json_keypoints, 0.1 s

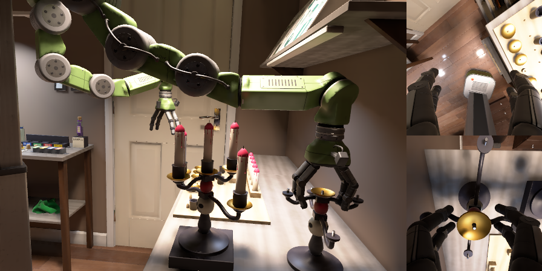R 456 -639 964, 0 0 -100, -73 68 0, 76, tips 18 -46 146, 18 46 147, -18 46 146, -18 -46 147. L 546 180 1011, 0 0 -100, 17 -99 0, 126, tips 18 74 147, 18 -74 147, -18 -74 147, -18 74 147. Base. Camera -173 -928 1217, 65 74 -17, 76 -65 4
{"right": {"points": [456.2, -639.2, 1084.0, 490.9, -672.2, 964.0, 421.1, -606.7, 963.9], "thumb": [18.3, -45.5, 146.5], "index": [18.4, 46.2, 146.5], "middle": [-18.4, 46.3, 146.4], "ring": [-18.4, -46.4, 146.8]}, "left": {"points": [546.4, 179.7, 1131.3, 558.9, 108.1, 1011.1, 533.8, 252.0, 1011.5], "thumb": [18.4, 74.0, 146.6], "index": [18.4, -74.1, 146.5], "middle": [-18.4, -74.1, 146.5], "ring": [-18.4, 74.1, 146.5]}, "base": [0.0, 0.0, 0.000]}

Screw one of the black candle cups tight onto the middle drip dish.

{"right": {"points": [456.1, -639.0, 1096.5, 489.7, -672.7, 976.5, 421.9, -605.7, 976.6], "thumb": [18.3, -45.0, 146.2], "index": [18.4, 46.5, 146.8], "middle": [-18.4, 46.2, 146.5], "ring": [-18.4, -46.3, 146.9]}, "left": {"points": [546.4, 179.8, 1131.2, 559.0, 108.1, 1011.1, 533.8, 252.0, 1011.4]}, "base": [0.0, -0.1, 0.000]}
